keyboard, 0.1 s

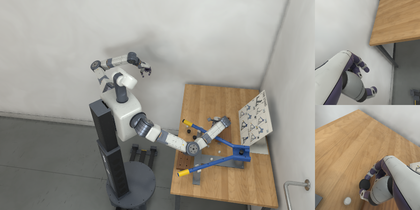R 391 1562 1350, -20 98 5, 13 -3 99, 13, tips 15 26 124, 16 64 125, 7 44 64, -10 41 57, -22 41 52. L -131 1342 1746, 0 100 0, -89 0 -45, 24, tips 15 -19 124, 15 -74 125, 6 -43 74, -10 -40 66, -21 -39 60. Base. Camera 2425, -2 70 72, 100 3 0

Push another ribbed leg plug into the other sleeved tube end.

R> a2 r20 s9 i1 q1 l4 x13 middle 0 1 -1 little 0 1 -1
